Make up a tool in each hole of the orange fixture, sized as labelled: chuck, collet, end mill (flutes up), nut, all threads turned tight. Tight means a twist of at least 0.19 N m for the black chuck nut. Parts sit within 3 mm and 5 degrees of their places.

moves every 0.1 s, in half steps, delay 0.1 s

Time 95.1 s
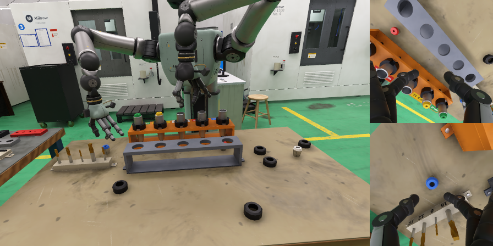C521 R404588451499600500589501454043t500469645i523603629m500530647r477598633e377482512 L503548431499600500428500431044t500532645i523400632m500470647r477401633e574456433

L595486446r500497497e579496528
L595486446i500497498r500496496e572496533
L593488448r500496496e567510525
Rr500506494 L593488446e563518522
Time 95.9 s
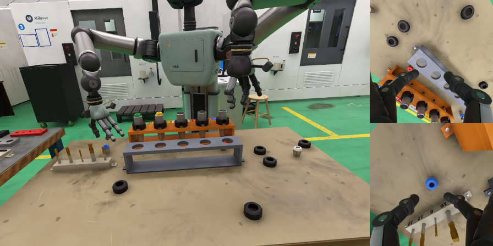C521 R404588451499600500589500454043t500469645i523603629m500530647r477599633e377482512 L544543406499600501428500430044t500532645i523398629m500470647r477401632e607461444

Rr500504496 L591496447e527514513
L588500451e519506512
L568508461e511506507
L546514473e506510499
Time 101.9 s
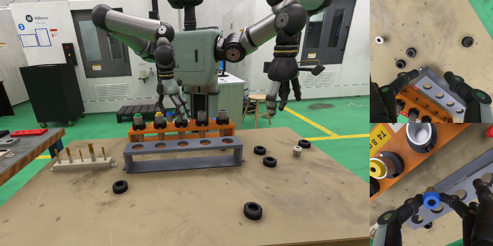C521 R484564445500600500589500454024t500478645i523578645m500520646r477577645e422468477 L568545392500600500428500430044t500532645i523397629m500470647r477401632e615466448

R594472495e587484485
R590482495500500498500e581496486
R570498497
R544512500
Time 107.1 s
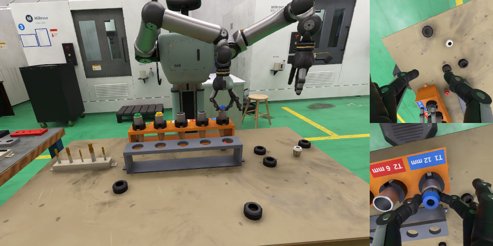C521 R541568473500600500600500494028t500476645i523578645m500521646r477577645e471469472 L614545450500600500463500407044t500532645i523397629m500470647r477401632e634466521

R496426502500462500500t500497500i500507496m500503500r500507497
R496414502500444500500t500493500i500514492m500507500r500516491
R496408502500434500500t500493500i500514492m500507500r500516491
R498408500498432500500i500513491r500515490e497434547
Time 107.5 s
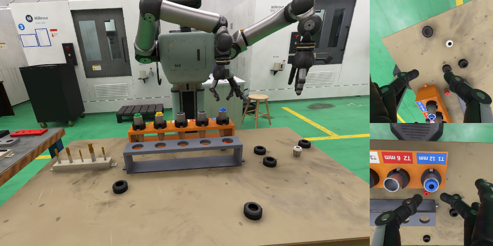C521 R541554472501600500598499522033t500474645i523584642m500524646r477584642e468460476 L614545450500600500463500407044t500532645i523397629m500470647r477401632e634466521

R498408500498432500500t500497500i500511492m500503500r500511492e499434550
R498410500500432502500i500509493r500508494e499440550
R498410498500432500500i500507495e501446552
R497414492500432500500
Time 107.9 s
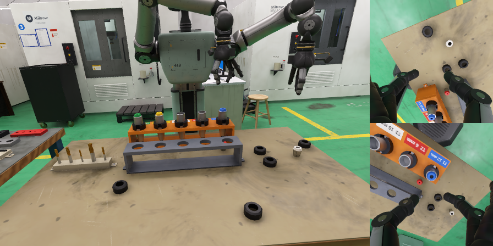C521 R541534472500600500574500567043t500469645i523599632m500530646r477601631e467446487 L614545450500600500463500407044t500532645i523397629m500470647r477401632e634466521

R494430482500434500500r500501499
R493460471498434500500r500502498
R492508459498432500500
R493552452498434500500
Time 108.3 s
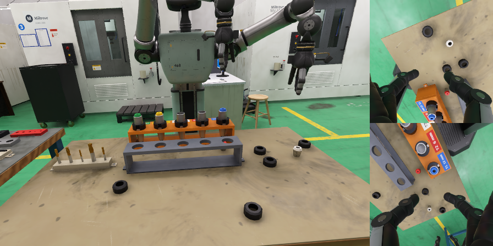C521 R540520468500600500532500595043t500469645i523603629m500530646r477601631e467437496 L614545451500600500463500407044t500532645i523397629m500470647r477401632e634466521

R493572450500434500500
R491574453498434500500
R492574457498434498500
R492576465498434498500e522526484
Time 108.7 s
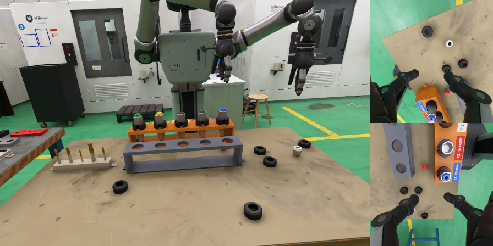C521 R539534457500600501482499598043t500469645i523603629m500530646r477601631e470441493 L614545450500600500463500407044t500532645i523397629m500470647r477401632e634466521

R493580475498434500500e524528483
R496584484498434500500e519542468
R497586492498434498500e512554457
R497588494498434498500e508560455
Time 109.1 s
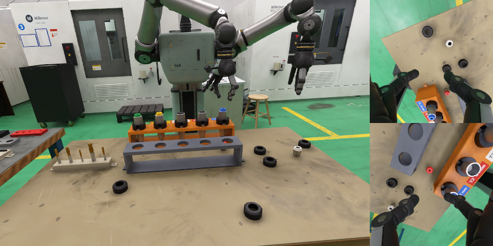C521 R538552451499600500436499577043t500469645i523603629m500530646r477601631e474448488 L614545451500600500463500407044t500532645i523397629m500470647r477401632e634466521

R496588496498434500500e508566455
R498586498500432500500e510570457
R498586500500432498500e508572461
R498584500498436498500e507570467
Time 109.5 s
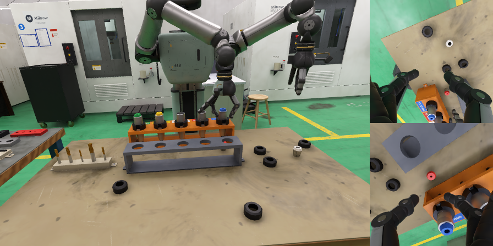C521 R538571449500600501407499536043t500469645i523603629m500530646r477601631e475462478 L614545450500600500463500407044t500532645i523397629m500470647r477401632e634466521

R496572502498446500500e507566473
R498552502498460500500e504554479
R498528502498476500500e503534488
hold
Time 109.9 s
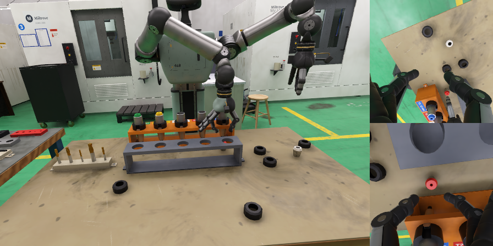C521 R538587449500600501400500496043t500469645i523603629m500530646r477601631e476475472 L614545450500600500463500407044t500532645i523397629m500470647r477401632e634466521

hold
R498498502
R498502502
R498524502e499532490
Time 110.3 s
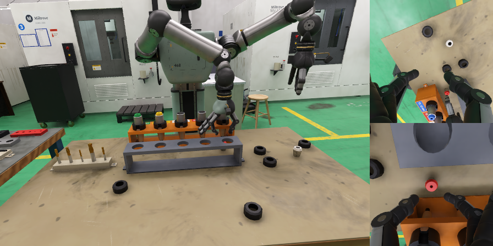C521 R538589449500600500400500492043t500469645i523603629m500530646r477601631e476477471 L614545450500600500463500407044t500532645i523397629m500470647r477401632e634466521

R498546500500500498500e494560481
R496554500e496564482
R496550502e501558488
R496540504e501548492
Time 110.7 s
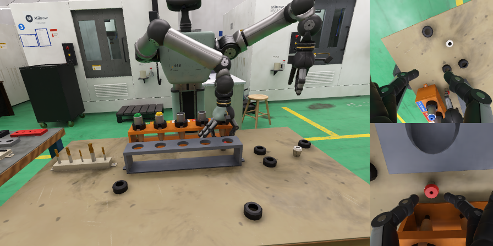C521 R538597449500600500400500492043t500469645i523603629m500530646r477601631e475486468 L614545450500600500463500407044t500532645i523397629m500470647r477401632e634466521

R496526502498502500500e502532496
R498512502e502518498
hold
hold
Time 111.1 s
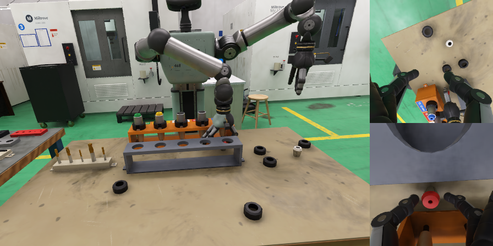C521 R538604449500600500400500492043t500469645i523603629m500530646r477601631e475494467 L614545450500600500463500407044t500532645i523397629m500470647r477401632e634466521

hold
Rt500501500m500499500r500502498
Rt500504500m500496500
hold
Rt500504500m500496500
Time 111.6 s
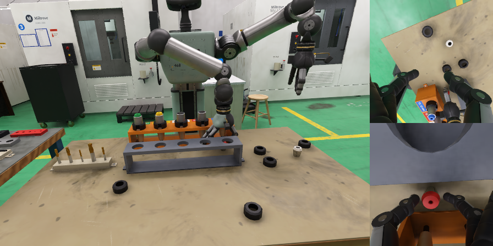C521 R538604449500600500400500492039t500471645i523603629m500528646r477600631e475494467 L614545450500600500463500407044t500532645i523397629m500470647r477401632e634466521

Rt500504500m500496500
Rt500504500m500496500
Rt500504500m500496500
Rt500504500m500496500
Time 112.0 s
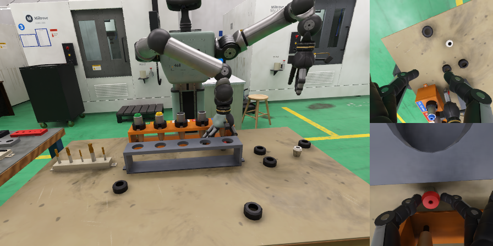C521 R538604449500600500400500492031t500475645i523603629m500523646r477600631e475494467 L614545450500600500463500407044t500532645i523397629m500470647r477401632e634466521

Rt500499500m500496500
Rt500502499m500497499r500502498
Rt500507498i500498502m500490497r500499500
Rt500512496i500494505m500483494r500497503
R498494502t500513496i500492506m500482493r500495504
R498476502t500513496i500493505m500482493r500495504
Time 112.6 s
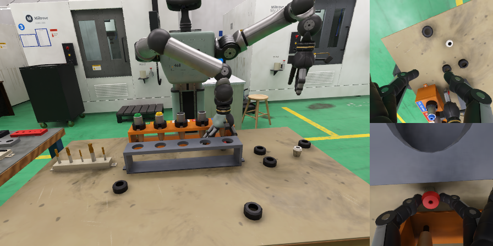C521 R538604449500600500400500492026t500476644i523600631m500520646r477597634e475494467 L614545450500600500463500407044t500532645i523397629m500470647r477401632e634466521

R498452502i500494505r500494504
R494428505i500493504r500495504
R491412509500502500500i500493504r500496503
R485406516i500496502r500496503
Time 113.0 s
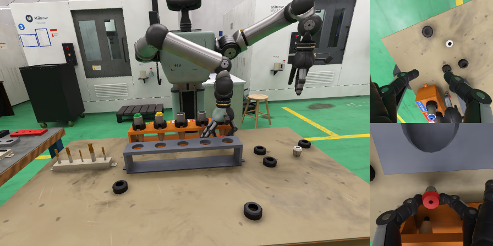C521 R538595449500600499400500492025t500477644i523593637m500520646r477591639e473487467 L614545450500600500463500407044t500532645i523397629m500470647r477401632e634466521

R478408520500502500500r500498501
R471412529502502500500
R464418538502502500500
R452428547500502500500
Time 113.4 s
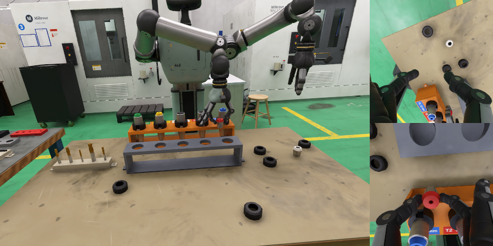C521 R534575453501600500400501494025t500477644i523584643m500520646r477586642e465475468 L614545450500600500463500407044t500532645i523397629m500470647r477401632e634466521

R445442556500502500500
R442452558
R445464556502502502500
R456484545
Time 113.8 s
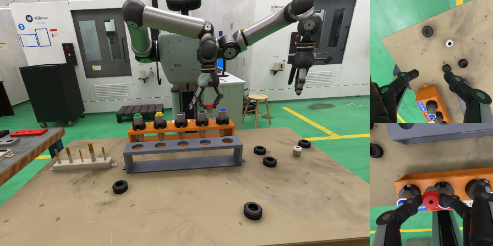C521 R523562464501600499400501495025t500477644i523584643m500520646r477584643e451466469 L614545450500600500463500407044t500532645i523397629m500470647r477401632e634466521

R471502531502502500500
R485506516
R494502505
R498500502500500502500
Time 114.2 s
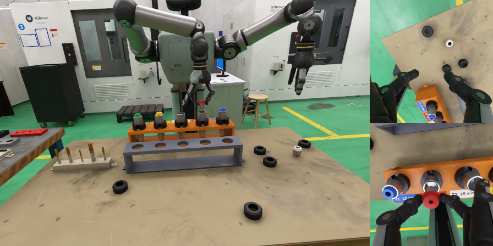C521 R516561471501600500400501497025t500477644i523584643m500520646r477584643e445465469 L614545450500600500463500407044t500532645i523397629m500470647r477401632e634466521

hold
hold
hold
hold
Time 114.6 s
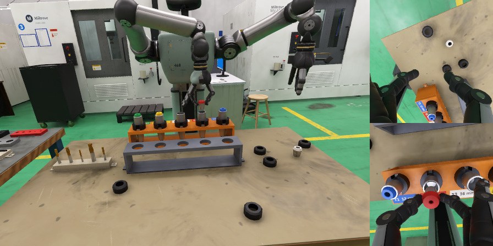C521 R516561471500600500400500497025t500477644i523584643m500520646r477584643e445465469 L614545450500600500463500407044t500532645i523397629m500470647r477401632e634466521

R496498502
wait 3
R498512502
R498526502
R500526502
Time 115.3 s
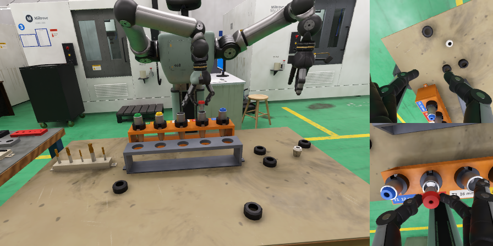C521 R516562471500600500400500497025t500477644i523584643m500520646r477584643e445466469 L614545450500600500463500407044t500532645i523397629m500470647r477401632e634466521

R500520502
R498516502
R496514502
R496508502
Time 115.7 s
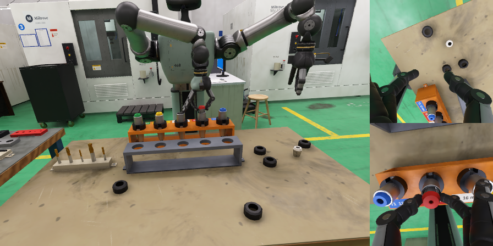C521 R516568471500600500400500497025t500477644i523584643m500520646r477584643e447469467 L614545450500600500463500407044t500532645i523397629m500470647r477401632e634466521

hold
hold
R498498502t500509497i500504498m500486495r500504497
Rt500503499i500501499m500495499r500501499
Rt500499500i500499500m500501500r500501500
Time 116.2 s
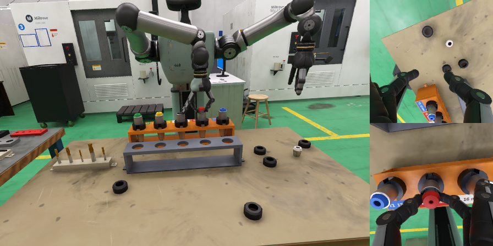C521 R516569471500600500400500497026t500477644i523584643m500520646r477583643e447470467 L614545450500600500463500407044t500532645i523397629m500470647r477401632e634466521

R498494502 L498500500
R496474502t500499500i500497502 L497518490500496500500
R488452497t500498500i500500501m500502500r500503498e483468514 L496542476500492500500
R460446484t500494500i500510494m500506500r500511493e455464517 L497568466500488498500
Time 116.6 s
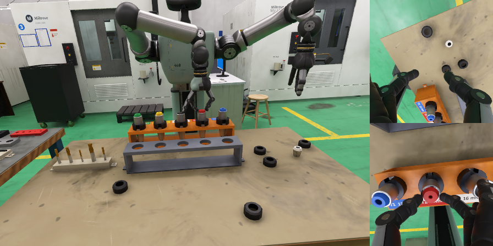C521 R516567471500600500400500497028t500476644i523583643m500522646r477583644e446469467 L614547449500600500464500407044t500532645i523397629m500470647r477401632e634466520

R435448470t500493500m500508500e432456525 L496586460500484498500
R416454462i500513490r500509494e423454532 L494594456498484498500e490546445
R410464461i500508494r500505496e421468530 L494594456498484500500e495560446
R409470459r500505496e420484526 L498596460498484500500e493564448
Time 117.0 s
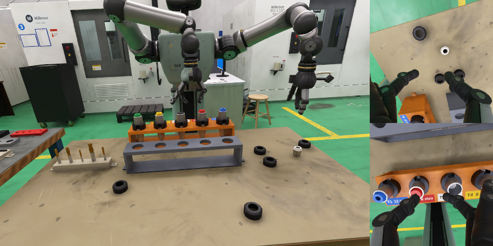C521 R506557466500600500400500497040t500470644i523591639m500528646r477592638e433459473 L613562442500600501473501404044t500532645i523397629m500470647r477401632e631472509

R407474459r500506495 L499594466498484498500e491566453
R407478457i500504496r500506494 L498578476498486498500e493554467
R405478457498500500500i500504496r500505496 L499556488498490500500e494542477
R403480457e441490536 L498526496e497524488
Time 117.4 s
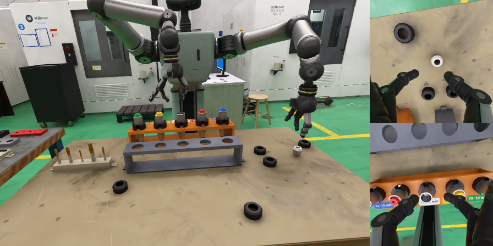C521 R484550456501600500400501497044t500468644i523597634m500530646r477599632e415457479 L612585432500600501485501401044t500532645i523397629m500470647r477401633e630485499

R403480459i500502498e454480539 L498506502
R407482459i500503498e461488532
R407482457 L500498502
R405486455
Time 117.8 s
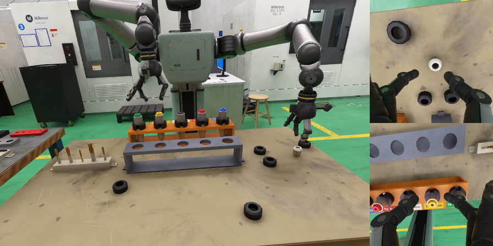C521 R463546446501600500400501497044t500468644i523596635m500530646r477603629e403454488 L612589432500600500487500401044t500532645i523397629m500470647r477401633e630488499

R405488455i500504497
R405490459i500504496
R412494463i500504496
R433504471
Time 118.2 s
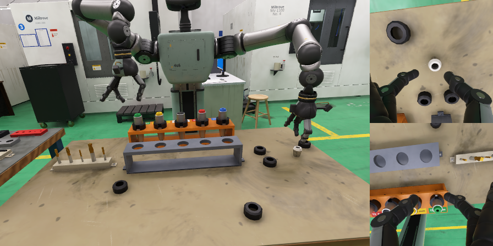C521 R443544436501600500400501497044t500468644i523599632m500530646r477603629e395456492 L612589431500600500487500401044t500532645i523397629m500470647r477401633e630488499

R456512480e500504498
R477510492i500501499
hold
hold
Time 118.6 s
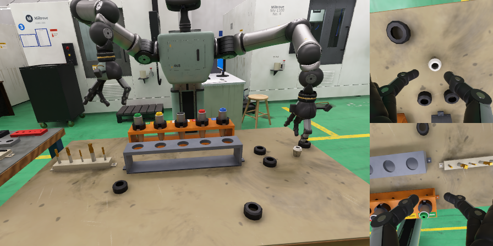C521 R432546431501600500400501497044t500468644i523602629m500530646r477603629e392457493 L612589431500600500487500401044t500532645i523397629m500470647r477401633e630488499

R500498502
L498500502
L496514496
L491530491e490522481
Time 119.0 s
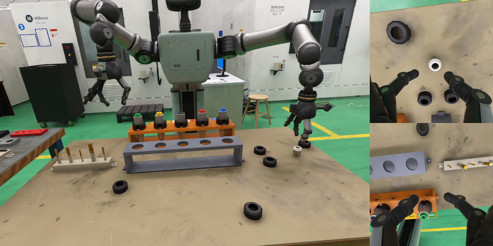C521 R432545431501600500400501497044t500468644i523602629m500530646r477603629e393457493 L612589432500600500487500401044t500532645i523397629m500470647r477401633e630488499

L491542491e490532479
L493546495500500498500e490532481
L498538498
L500526502
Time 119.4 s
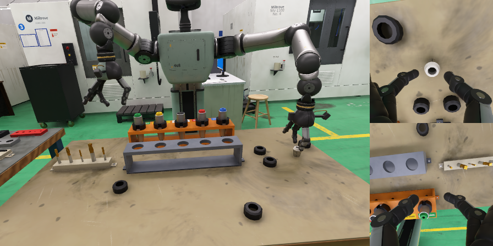C521 R432546431501600500400501497044t500468644i523602629m500530646r477603629e393457493 L610598429500600500487500401044t500532645i523397629m500470647r477401633e628494495

L498520504
L498518504
hold
L500502500
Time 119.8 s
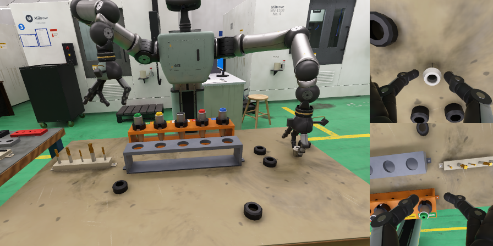C521 R432545431501600500400501497044t500468644i523602629m500530646r477603629e393457493 L610603430500600500487500401044t500532645i523397629m500470647r477401633e627497494

hold
hold
Lt500499500m500502500r500496497
Lt500495500m500505500
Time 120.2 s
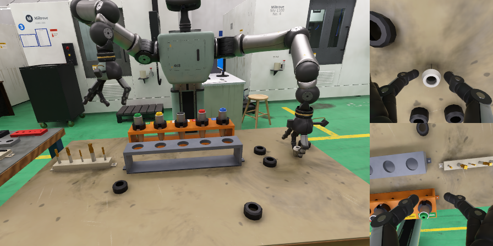C521 R432545431501600500400501497044t500468644i523602629m500530646r477603629e393457493 L610604429500600500487500401044t500532645i523397629m500470647r477401632e627497494

Lm500505500
Lm500505500
Lt500496500m500505500
Lt500496500m500505500
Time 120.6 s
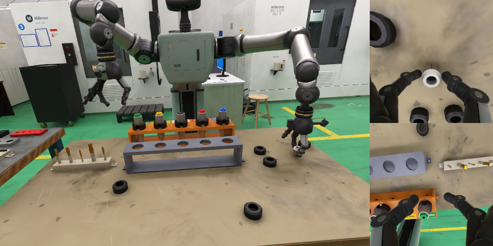C521 R432545431501600500400501497044t500468644i523602629m500530646r477603629e393457493 L610604429500600500487500401034t500527645i523397629m500476647r477398629e627497494

Lt500496500m500505500
Lt500496500m500505500
Lt500496500m500500499
Lt500497499i500501501m500507498r500501501
Lt500492497i500506505m500515494r500504504
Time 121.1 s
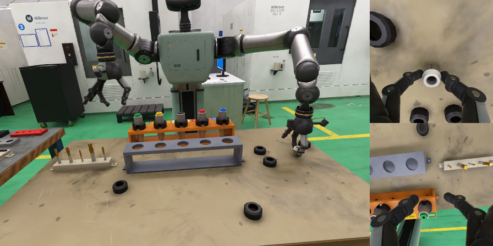C521 R432545431501600500400501497044t500468644i523602629m500530646r477603629e393457493 L610604429500600500487500401027t500523645i523397629m500479647r477398629e627497494

Lt500488496m500521492r500506505
L498492502i500506505r500507505
L496470502t500488496i500506505r500506505
L488446505i500506505r500507505
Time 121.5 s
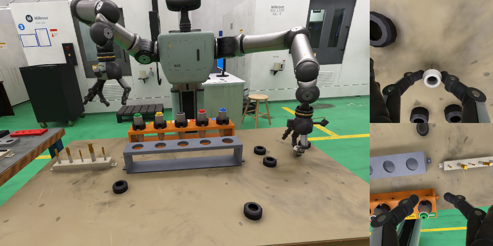C521 R432545431501600500400501497044t500468644i523602629m500530646r477603629e393457493 L610603429500600500487500401024t500523645i523404634m500481646r477405635e627497494

L469424511i500507505r500507504
L450416519r500506504
L430422523r500507504
L418434528i500504502r500507504
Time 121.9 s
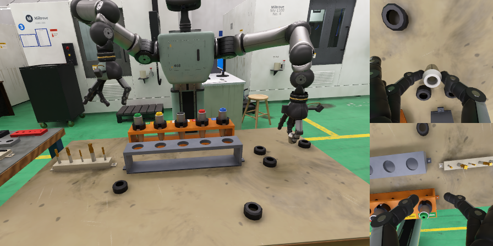C521 R432545431501600500400501497044t500468644i523602629m500530646r477603629e393457493 L603587432501600499487500401024t500523645i523411640m500481646r477412640e629491497

L411444531e485470489
L405452532502502502500i500504502r500504502e476458484
L401458532i500505502m500518493r500504502e468456477
L401464534e465468473
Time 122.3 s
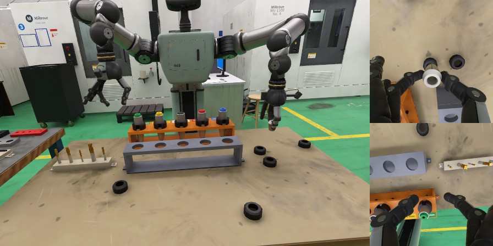C521 R432545431501600500400501497044t500468644i523602629m500530646r477603629e393457493 L583576439500600500486500401024t500523644i523415642m500481646r477419644e626483496

L401466534i500505502r500503501e459464472
L401470534e455458472
L399470536e449462469
L401472536
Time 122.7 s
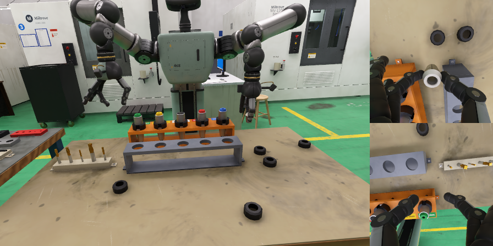C521 R432545431501600500400501497044t500468644i523602629m500530646r477603629e393457493 L561569446500600500486500401024t500523644i523421644m500481646r477422645e618475491

L401472534500502500500
L399472534e436478464
L399472534e427458473
L401474536500500502500e424456480
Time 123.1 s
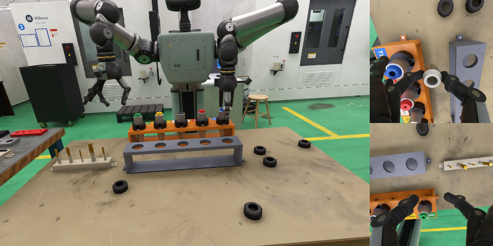C521 R432546431501600500400501497044t500468644i523602629m500530646r477603629e393457493 L539564454501600500486500401024t500523644i523421644m500481646r477422645e605469483

L401474536e423472478
L401476536e421484476
L399480534e417488476
L399482534500502502500e413492479
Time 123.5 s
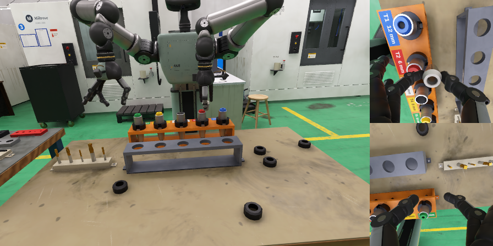C521 R432546431501600500400501497044t500468644i523602629m500530646r477603629e393457493 L517559462501600500486500401024t500523644i523421644m500481646r477422645e588461479

L401488536e412494483
L407496535
L430512527
L457522516
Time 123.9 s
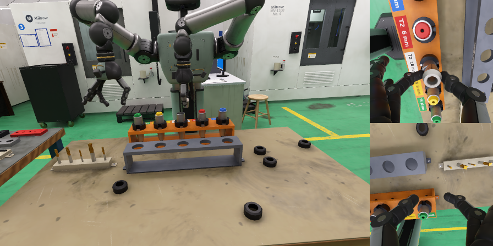C521 R432546431501600500400501497044t500468644i523602629m500530646r477603629e393457493 L496558469501600500485500401024t500523644i523421644m500481646r477422645e569460475

L483514508
hold
hold
L502498504
